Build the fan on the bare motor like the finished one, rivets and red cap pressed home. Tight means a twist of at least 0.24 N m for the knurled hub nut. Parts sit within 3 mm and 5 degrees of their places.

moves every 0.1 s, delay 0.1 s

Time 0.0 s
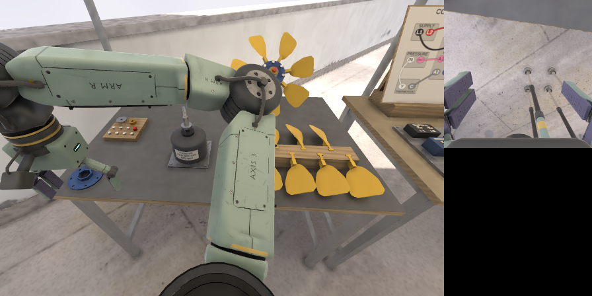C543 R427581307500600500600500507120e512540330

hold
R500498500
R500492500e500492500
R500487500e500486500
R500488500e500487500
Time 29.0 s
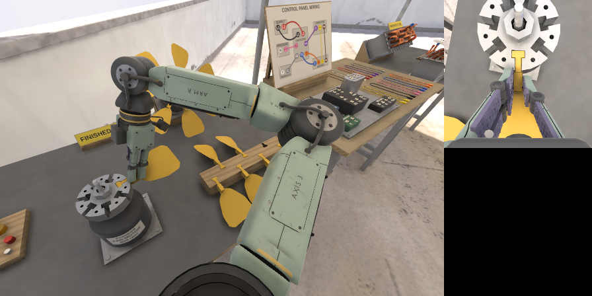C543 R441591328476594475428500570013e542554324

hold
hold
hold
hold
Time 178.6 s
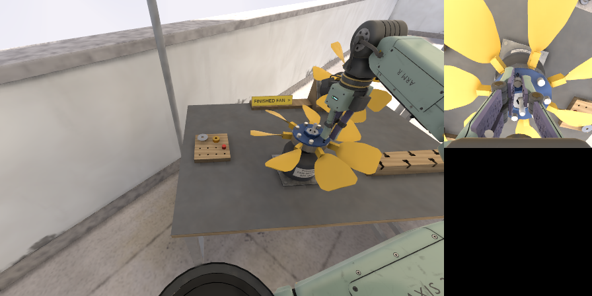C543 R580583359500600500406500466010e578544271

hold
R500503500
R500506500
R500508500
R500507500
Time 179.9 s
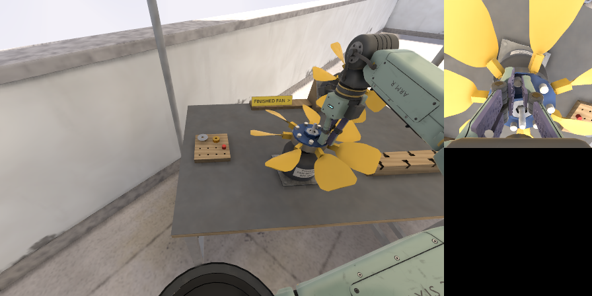C543 R580589359501600501406501465010e580546270

R500504500
R500500500
R500498500
R500497500
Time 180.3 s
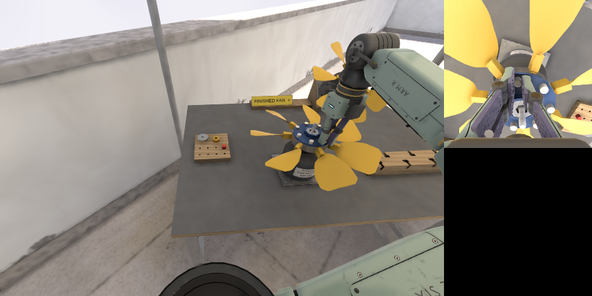C543 R580588358500600500406500465010e580546270

hold
R500497500
hold
hold
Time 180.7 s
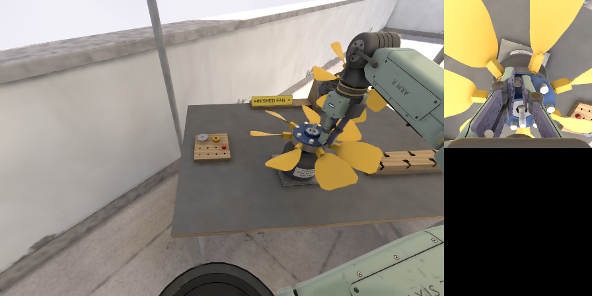C543 R580588358500600500406500465010e580546270

R499499500
R499499500500500500510
hold
hold
hold
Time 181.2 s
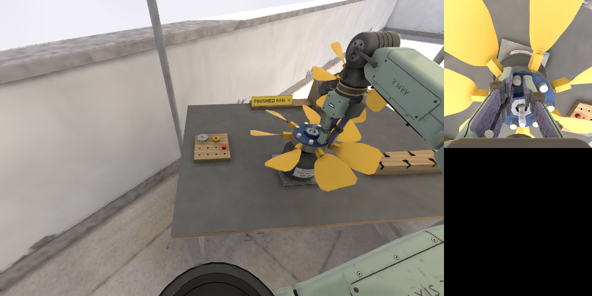C543 R579588359500600500406500465017e580546270

hold
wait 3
R500501499
hold
hold
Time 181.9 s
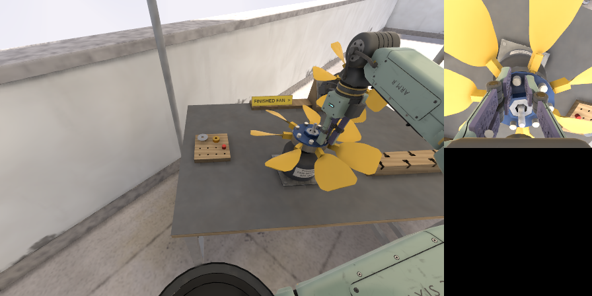C543 R579588358500600500406500465020e580546270

hold
R500485501500500500540
R497470502
R483459508500497500500
R468460516500495500500e485485523
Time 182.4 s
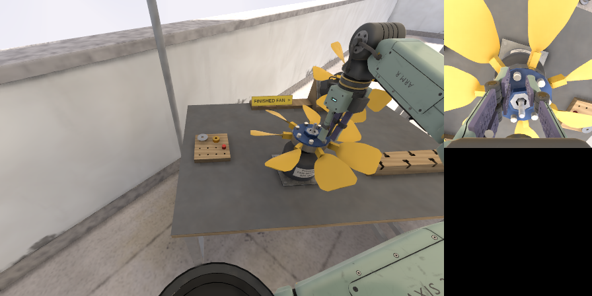C543 R579582359500600500406500466026e578543271

R454477523500493500500e486493529
R446498527500493500500
R443514528500492500500
R444522528500491500500
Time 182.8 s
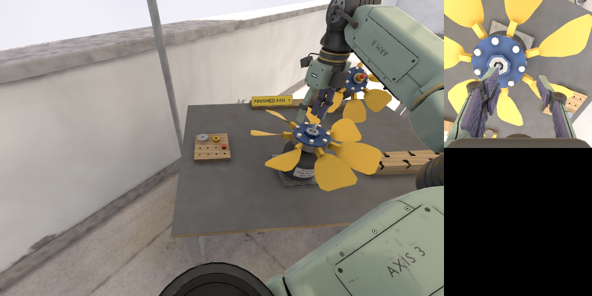C543 R561572367500600500410500457060e572539282

R447526526500491500500
R447529526500491500500
R446531526500490500500
R448530526501490501500
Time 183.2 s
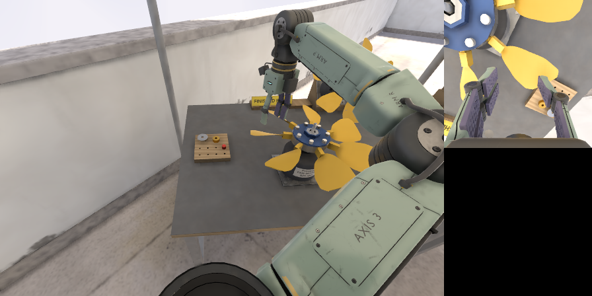C543 R538582379500600499416500446060e566543297

R448530526501490501500
R448530525501490500500
R447531526501490500500
R447531526500491500500
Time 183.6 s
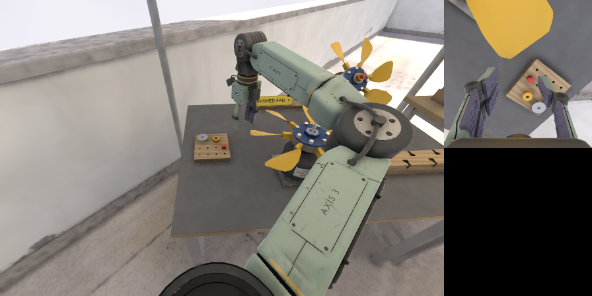C543 R516595390500600500425500434060e557549311

R448532526500492500500
R448533526501492501500
R451532525501493501500
R454532523501494500500
